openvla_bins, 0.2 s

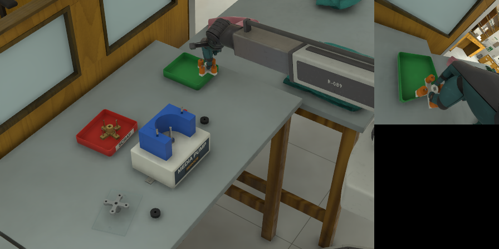R 72 -218 2099, 2 74 67, -18 -66 73, 1, tips 16 31 122, 16 62 122, 7 33 70, -8 29 64, -17 31 56. Base. Camera 1337, -2 -74 -67

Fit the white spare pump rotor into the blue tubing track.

128 124 123 128 127 128 0 128 129 128 128 128 128 128 128 128 128 128 128 128 128 128 128 128 128
